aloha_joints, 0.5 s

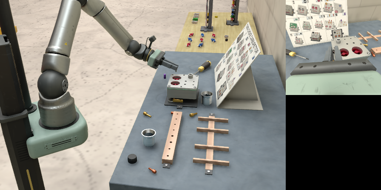R joints -49 35 -34 118 -92 44 -33, 605 10 123, 66 -67 -34, -70 -71 3, 9. Torso joints 478. Base. Camera -150 -1234 746, 37 80 -47, 90 -44 -4
[-0.851, 0.617, -0.592, 2.056, -1.599, 0.776, -0.576, 0.08, 0.478, 0.000, 0.000, 0.000]

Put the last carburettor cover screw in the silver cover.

[-0.914, 0.680, -0.608, 2.129, -1.711, 0.899, -0.345, 0.00, 0.478, 0.000, 0.000, 0.000]
